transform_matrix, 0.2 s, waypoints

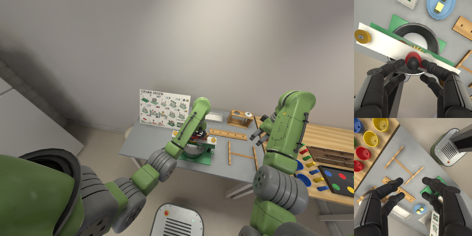R 521 -331 303, 0 1 -100, -70 72 0, 39, tips 18 -28 147, 18 27 147, -18 27 147, -18 -27 147. L 526 -8 210, 0 0 -100, 41 -91 0, 33, tips 18 25 147, 18 -25 147, -18 -24 147, -18 24 147. Base. Camera 111 15 839, 64 14 -75, 22 -98 0
right matrix: -0.719 -0.695 0.001 0.521 -0.695 0.719 0.006 -0.331 -0.005 0.003 -1.000 0.303; gripper: 0.039; thumb: 0.018 -0.028 0.147; index: 0.018 0.027 0.147; middle: -0.018 0.027 0.147; ring: -0.018 -0.027 0.147
left matrix: 0.910 0.414 0.003 0.526 0.414 -0.910 0.001 -0.008 0.003 0.000 -1.000 0.210; gripper: 0.033; thumb: 0.018 0.025 0.147; index: 0.018 -0.025 0.147; middle: -0.018 -0.024 0.147; ring: -0.018 0.024 0.147
base: 0.000 0.000 0.000

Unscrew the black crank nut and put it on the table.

right matrix: -0.719 -0.695 0.001 0.521 -0.695 0.719 0.005 -0.331 -0.005 0.003 -1.000 0.303; gripper: 0.040; index: 0.018 0.028 0.147; middle: -0.018 0.028 0.147; ring: -0.018 -0.028 0.147
left matrix: 0.945 0.327 0.002 0.525 0.327 -0.945 0.001 -0.007 0.002 0.000 -1.000 0.210; thumb: 0.018 0.024 0.147
